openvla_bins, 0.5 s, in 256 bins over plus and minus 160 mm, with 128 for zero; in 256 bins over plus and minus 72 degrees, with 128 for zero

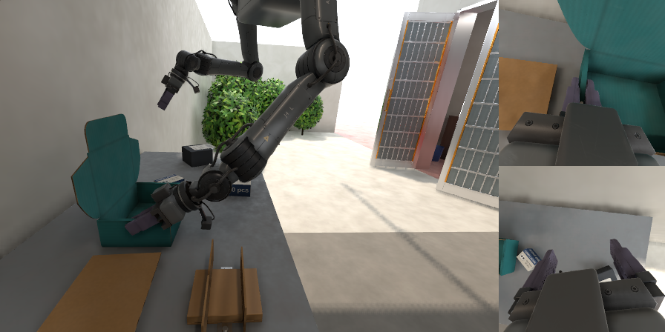R -364 -254 970, -53 85 8, -37 -31 87, 94. L -255 132 522, -88 47 9, -8 -32 94, 13. Base. Camera 362, 5 -95 -32

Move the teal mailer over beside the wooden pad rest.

128 128 128 128 128 128 255 96 129 122 128 128 128 17 128 128 128
